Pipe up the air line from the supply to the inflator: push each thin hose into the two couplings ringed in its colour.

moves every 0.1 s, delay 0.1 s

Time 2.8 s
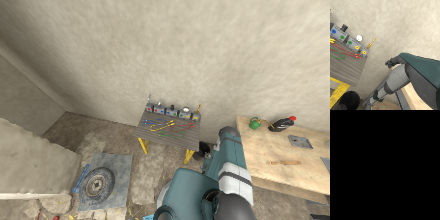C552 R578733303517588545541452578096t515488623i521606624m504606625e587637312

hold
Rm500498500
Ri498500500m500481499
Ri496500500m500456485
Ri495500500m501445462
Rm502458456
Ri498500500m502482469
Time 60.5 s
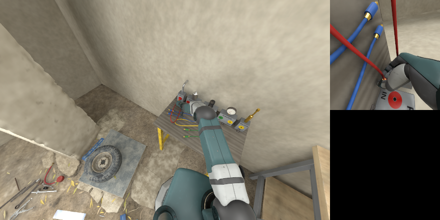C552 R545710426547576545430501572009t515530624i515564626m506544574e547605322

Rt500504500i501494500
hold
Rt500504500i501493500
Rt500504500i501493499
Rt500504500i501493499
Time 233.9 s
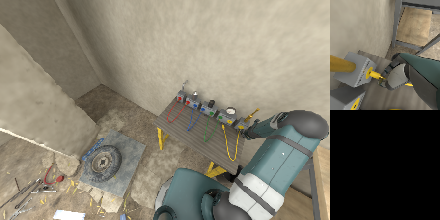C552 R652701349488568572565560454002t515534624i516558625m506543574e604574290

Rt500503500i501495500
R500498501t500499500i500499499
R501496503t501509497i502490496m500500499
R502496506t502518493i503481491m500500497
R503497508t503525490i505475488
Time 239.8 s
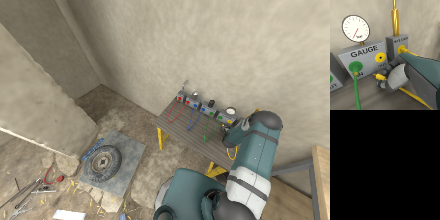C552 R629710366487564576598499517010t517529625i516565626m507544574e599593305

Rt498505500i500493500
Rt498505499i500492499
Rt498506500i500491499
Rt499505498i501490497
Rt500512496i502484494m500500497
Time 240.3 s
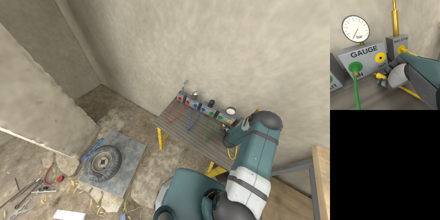C552 R629710366488564576598499517004t516533625i516562627m507544574e599593305

Rt500519493i503477491
Rt500520493i503478491m500500497
Rt501520493m500500497
Rm500500497
Rm500500497
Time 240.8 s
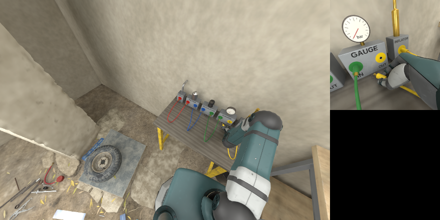C552 R629710366487564576598499517002t516534624i515560626m507544570e599593305

hold
Rm500500497
hold
R497506499496499501500
R495505497490495499500m500500497
R493503494482491497500
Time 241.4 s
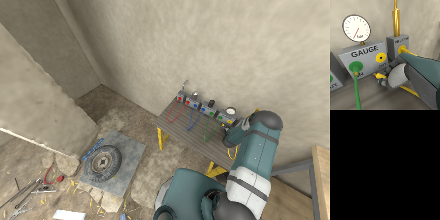C552 R629710366486568572598498520002t516535624i516560626m507544566e598591305

R492502494476486494500
R493498494476485495500t501519493m500501498
R495489494485494502500
R497480493496506510500t501518493
R499476491502517517500t500513496i502485495
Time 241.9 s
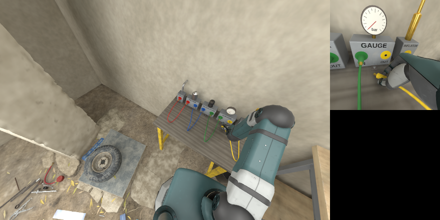C552 R626706361478585549595506531003t516534624i516559626m507545563e595578300

R500481489504523522500t500508498i502489497
R502489491504526523500
R503496494503527523500t501509497
R504500495503528522500
R505501495502528521500t502511497i502488496
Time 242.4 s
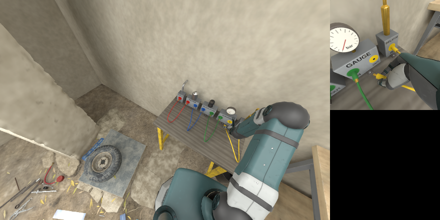C552 R627700358474570566589544489004t515533624i516559626m507545562e594571297

R507501498501528520500t502512496i502487495
R508500503501526518500t502510497i501489496
R510500509500520513500
R511500511500512508500
R507500507500506503500
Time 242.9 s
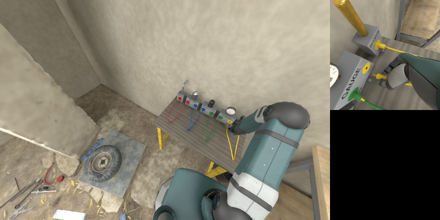C552 R631700361484563576563566459004t515534624i516560626m507545562e594572297

R503500502
hold
hold
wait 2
R504496503
R508493506
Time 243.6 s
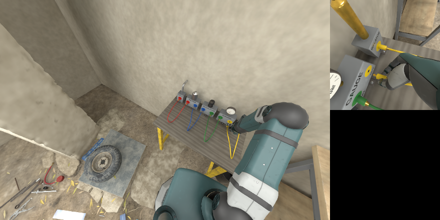C552 R632700362485563576562566458004t515534624i516560626m507545562e595572297

R507494505
Rt503510498
hold
hold
hold
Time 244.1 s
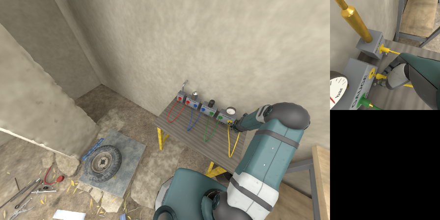C552 R635698363485563576562566458004t515534625i516560626m507545562e595572297

R500502499
R501503499
R502501501
R503499504
R502503504
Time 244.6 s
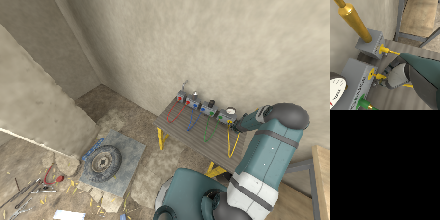C552 R635699363485563576562566458004t516534625i516560626m507545562e595573297

R501506503
R501501502
R501495501500501500500
R501496501
R501501502
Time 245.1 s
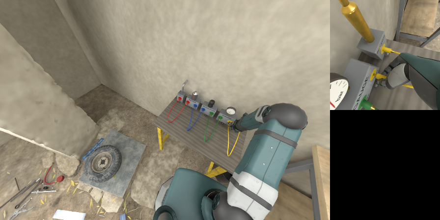C552 R636699365486563577562566458004t516534625i516560626m507545562e595573298

R501503502
hold
Rt504510496i502490497
hold
Rt504512496i502489496
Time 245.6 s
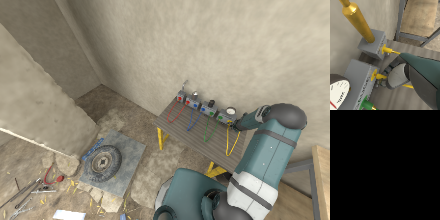C552 R636699365486563577562566458004t516534624i516559626m507545562e596574298

R501501501t504514496i502486496
R501502503t503514496
R502501504t503515495i502484494
R503500506500500500500t504517494i502481493
R504499507t505520493i503478491
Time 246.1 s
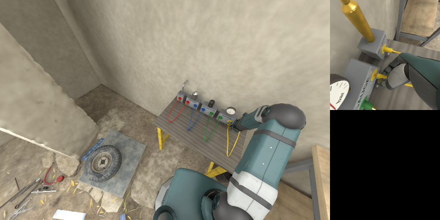C552 R637700366485563576562566457003t515534624i516559626m507545562e596575298

R504498507t506523491i504476490
Rt506525489i505474488
Rt507528488i506471486
hold
hold
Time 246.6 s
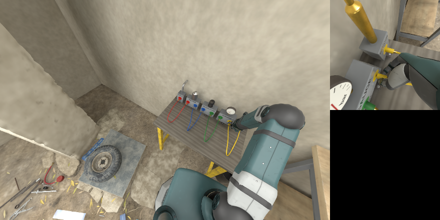C552 R637700367485563576562566457002t515535624i516560626m507545562e596575299

hold
R501500502t505518493i503480492
R501501501t501504499i501495499
R501502500t500499500i500502500
R500501500t500497500i500504500
R497501496t501494500i500507499m500500501
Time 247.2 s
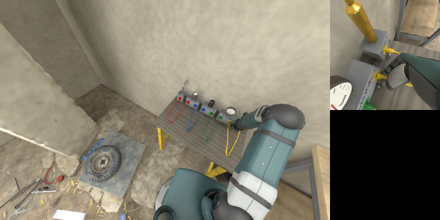C552 R637700367486563577562566458005t514533624i515561626m507545562e596576298

R494501491t501493500i499506499m500499505
R493501488t501496500i500503499m500499504
R493500489499501501500m500499507
R495500494i500499500m500500503
R498501498500500500500
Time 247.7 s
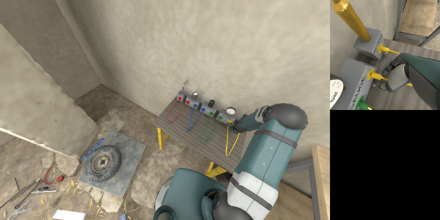C552 R634701362486563576561566457013t515527624i515567625m507544569e595573297

R500500500m499500502
hold
Rt500503500i500495500m500500505
Rm500500504
R500499500t500503500i500495500
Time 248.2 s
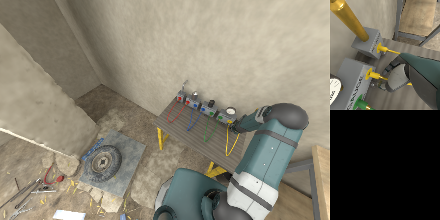C552 R634701362486563576561566457009t515529624i515563625m506544573e595573297

Rt500503500i501495500
Ri501495500
Rt500503500i501495500
Ri500495500
Rt500503501i500499500
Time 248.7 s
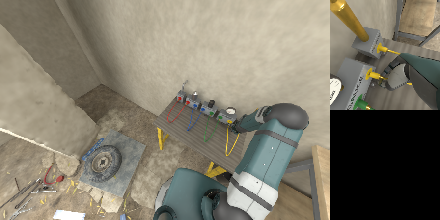C552 R634700362486563576561566457002t515533624i516557626m506544574e595573297

Rt500503501
R499499502t500502499i501495498
R499498504t501509496i502487495m500500498
R501498507500499500500t502517493i504478491m500500497
R503498509t502523490i505474488m500500497
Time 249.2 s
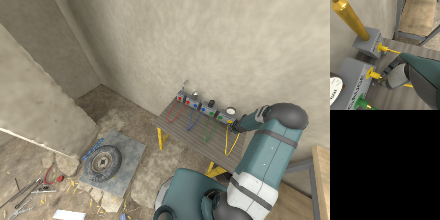C552 R634700363485563576561566457000t515536623i516555625m506544573e595573298

R505497512m500500497
R507496514m500500497
R506496513m500500497
Ri505473487m500500497
R503497510m500500497
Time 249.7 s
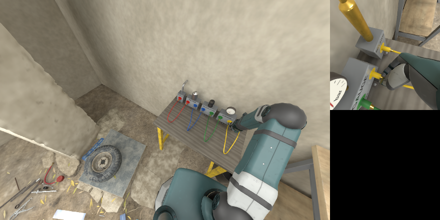C552 R635700365484564575561566456000t513538623i516556626m506544568e595574298

hold
Rm500500497
hold
hold
R501498505m500501498
R499500501
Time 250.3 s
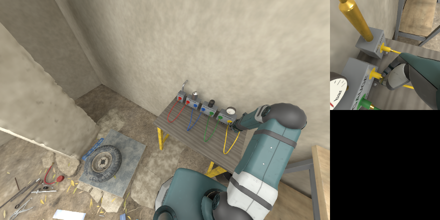C552 R635700365485564575561566456000t513538623i516556626m506544564e595574298

R498501498
R497500496
R497500496
R497500497500500500500
R497500498
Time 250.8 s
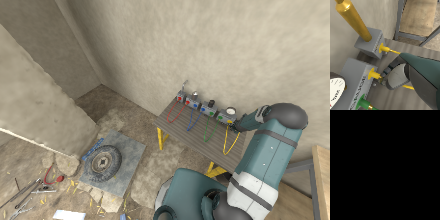C552 R634700363485563576562566457000t516537623i517554626m506545563e595573297

hold
Rt502522491
R499501499t501515494i502482492m500500502
R501501500t500502499i500498498m500499503
Rt498493501i496509499m500500508
Rt496492501i491513500m500498508
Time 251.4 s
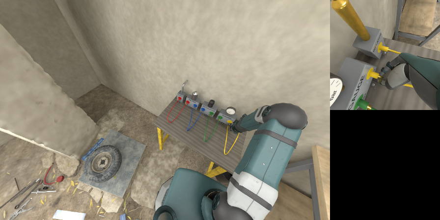C552 R635700363485563576561566457000t517535623i522555625m506544565e595574298

R497500499t498491501i495512500m500499508
R495500496t500496500i498505500m500499504
R496500496t500499500
Ri500499500
hold
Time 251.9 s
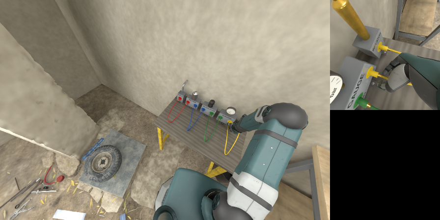C552 R633700362485563576561566457012t515527624i515567625m506543574e595573298

hold
R502499501t500505500i500496500
R504499502
R504500501i500495500
Rt500504500i500495500
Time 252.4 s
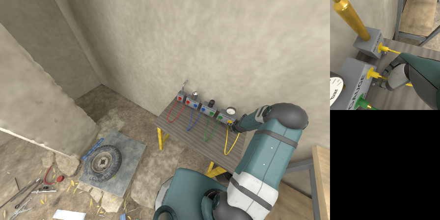C552 R634700363485563576562566457006t515532624i515563625m506543574e595573297

R500500500t500504500
Rt500504500i501495500
Rt500504500i501495500
Rt500502500i501495500
R499499501t500499500i500495500
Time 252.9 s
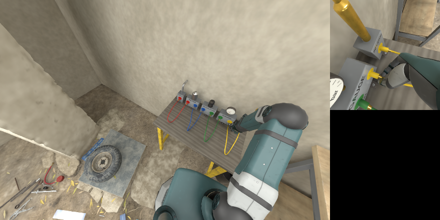C552 R635700363485563576562566457000t515536625i516556626m506543574e595573297

R499499503t501510497i501490497m500500499
R501498506t502520493i503481492m500500497
R503498507t503528488i505474486
R504498510m500500497
R506497512i505473487m500500497
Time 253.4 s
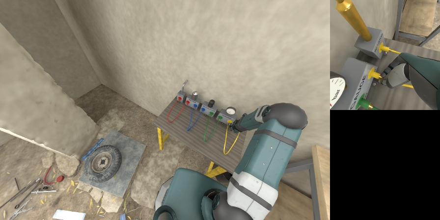C552 R635700364485564576561566457000t513539624i516556626m506543571e595574298

R505497512m500500497
Rt506524490m500500497
Rm500500497
hold
Rm500500497
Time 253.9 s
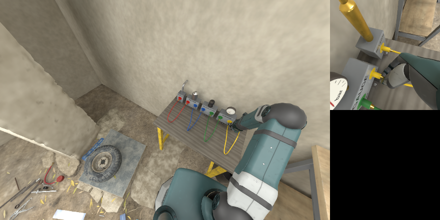C552 R635699365485564575561566456000t511540623i516558626m507543567e595574299

hold
R503499509
R502500505m500501498
R500501501
R498502498
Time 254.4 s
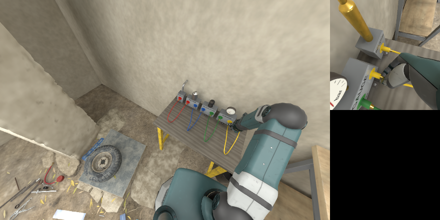C552 R635700364485563576561566457000t512540623i516557626m507544564e595573298

R497502496
hold
R498501498
R498500498
hold
R498500498i504473487m500501499
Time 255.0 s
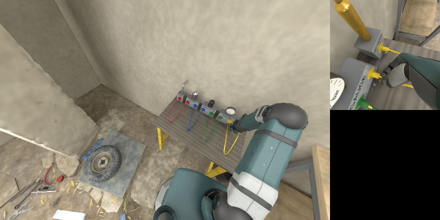C552 R634700363485563576561566457000t513539624i517556626m507545563e595573297

R498500497t503513495i502484493m500500502
R498498495t502492500i499506499m500497504
R500492488500501500500t501477501i498521500m500499509
R501484480499501500500t500475500i498524499m500500508
R497476475497494497500t500481500
R491472473494486495500t500492500i500507500m500500503
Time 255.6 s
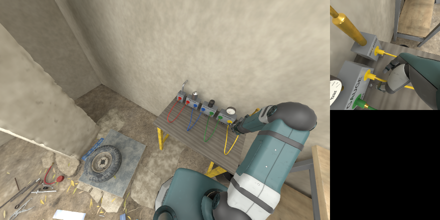C552 R634694356485564575564564457030t515516624i515578625m507544572e594566293

R484470473491477493500t500498500i500501500
R480470475488471492500
R478470477488468492500t500501500
R477470477488467492500
R476470478489467492500
